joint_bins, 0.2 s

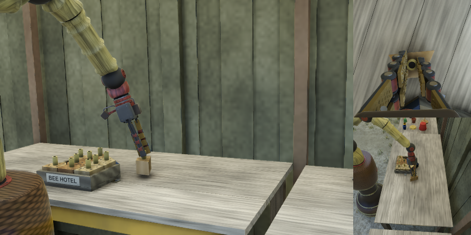R joints 15 10 48 78 -28 39 87, 597 -235 95, 5 -32 -94, -99 -16 0, 16. Torso joints 218. Camera -735 -701 416, 96 24 -15, 24 -97 -3

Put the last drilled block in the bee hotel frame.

129 115 123 141 134 120 86 0 128
